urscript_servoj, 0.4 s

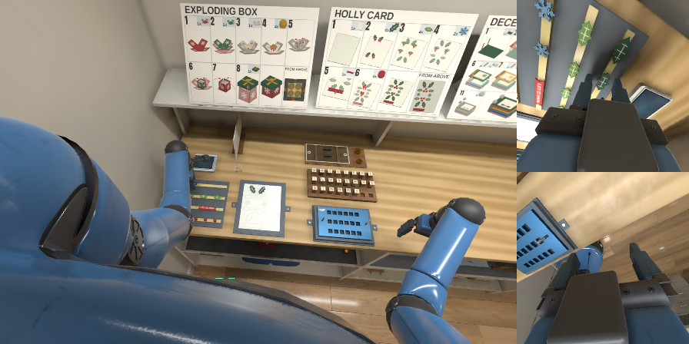R joints 19 18 79 0 -97 -19, 521 -367 117, 0 0 -100, 0 -100 0, 94. L joints 36 19 61 0 -80 88, 452 484 24, 0 0 -100, 83 55 0, 38. Torso joints 814. Base. Head 23 58. Camera 94 27 919, 49 21 -85, 39 -92 0
servoj([0.3309, 0.3129, 1.3808, -0.0001, -1.6939, -0.3311]) # right
rq_move(0) # right
servoj([0.6254, 0.3298, 1.0634, 0.0029, -1.3934, 1.5322]) # left
rq_move(153) # left
set_torso([0.814])
set_base([0.000, 0.000, 0.0000])
set_head([0.3983, 1.0114])

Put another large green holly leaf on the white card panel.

servoj([0.6248, 0.3346, 1.0459, 0.0027, -1.3810, 1.5322]) # left
rq_move(255) # left
set_base([0.000, 0.000, -0.0002])
